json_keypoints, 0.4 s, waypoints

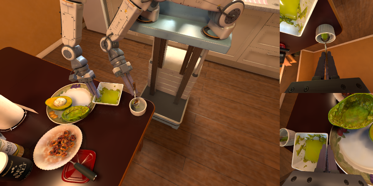R 747 -266 48, 22 40 -89, 29 -90 -33, 4. L 687 -65 125, 39 68 -63, -87 50 0, 8. Camera 1001 117 626, -52 -25 -81, -43 90 -1
{"right": {"points": [719.8, -314.1, 154.7, 743.3, -255.6, 52.0, 750.3, -277.0, 44.1]}, "left": {"points": [639.7, -146.2, 200.1, 674.6, -58.3, 125.1, 698.5, -72.1, 125.0]}}

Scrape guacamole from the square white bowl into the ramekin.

{"right": {"points": [719.7, -313.7, 154.9, 744.0, -257.4, 51.2, 749.9, -275.4, 44.7]}, "left": {"points": [651.7, -125.2, 201.1, 689.8, -39.1, 126.0, 707.1, -49.1, 126.0]}}
